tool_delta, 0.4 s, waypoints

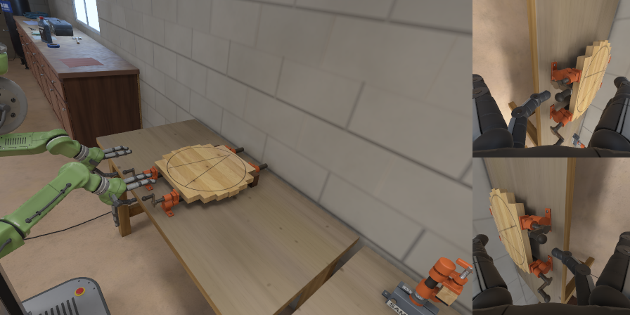R -289 693 752, 54 71 45, -55 70 -45, 126, tips 18 -98 131, 18 104 128, -18 8 147, -18 -103 128. L -439 694 935, 54 71 45, 55 -70 46, 126, tips 19 98 131, 18 -104 128, -18 -8 146, -18 103 129. Base. Camera 807, 7 52 85, 99 -13 0

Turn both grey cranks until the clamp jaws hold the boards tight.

R494470536501500500500t500500501i500499500r500500500 L509530536499500501500t500501500i500499499m500500500r500501499 B500500500
